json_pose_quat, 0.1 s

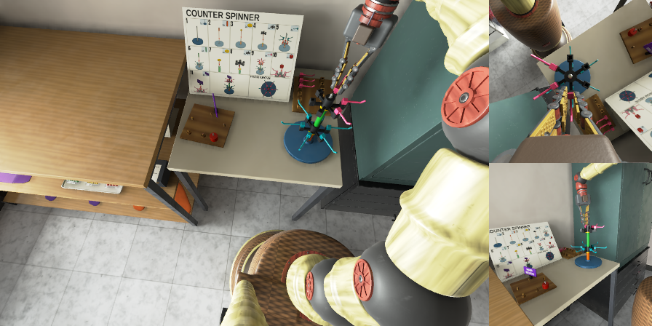R 551 57 261, -20 4 -98, 38 93 -3, 13. Base. Camera 34 207 731, 41 10 -91, 24 -97 0
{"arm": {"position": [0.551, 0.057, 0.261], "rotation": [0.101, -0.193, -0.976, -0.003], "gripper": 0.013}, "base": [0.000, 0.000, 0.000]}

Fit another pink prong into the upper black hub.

{"arm": {"position": [0.549, 0.056, 0.247], "gripper": 0.000}}
